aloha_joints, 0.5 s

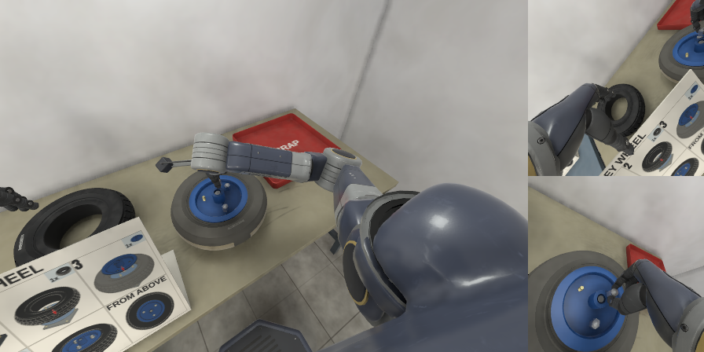R joints 33 67 -76 104 32 -102 76, 517 -135 984, 0 0 -100, 94 -35 0, 4, tips 15 33 124, 16 60 126, 7 45 63, -10 42 56, -22 42 51. L joints 61 79 -54 106 76 -92 17, 476 249 1122, -1 0 -100, -94 35 1, 96, tips 15 12 123, 21 -106 124, 4 -106 125, -13 -107 122, -28 -104 102. Torso joints 596. Base. Camera 101 -40 1455, 57 -35 -74, -53 -85 0
[1.068, 1.383, -0.943, 1.858, 1.335, -1.611, 0.294, 1.00, 0.015, 0.012, 0.123, 0.021, -0.106, 0.124, 0.004, -0.106, 0.125, -0.013, -0.107, 0.122, -0.028, -0.104, 0.102, 0.573, 1.166, -1.329, 1.815, 0.553, -1.775, 1.321, 0.04, 0.015, 0.033, 0.124, 0.016, 0.060, 0.126, 0.007, 0.045, 0.063, -0.010, 0.042, 0.056, -0.022, 0.042, 0.051, 0.596, 0.000, 0.000, 0.000]

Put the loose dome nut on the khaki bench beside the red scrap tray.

[1.068, 1.381, -0.946, 1.858, 1.332, -1.609, 0.293, 1.00, 0.015, 0.012, 0.123, 0.021, -0.106, 0.124, 0.004, -0.106, 0.125, -0.013, -0.107, 0.122, -0.028, -0.104, 0.102, 1.139, 1.124, -1.358, 1.972, 0.787, -1.440, 0.718, 0.00, 0.016, 0.045, 0.120, 0.018, 0.046, 0.121, 0.007, 0.045, 0.063, -0.010, 0.042, 0.057, -0.022, 0.042, 0.050, 0.597, 0.000, 0.000, -0.001]
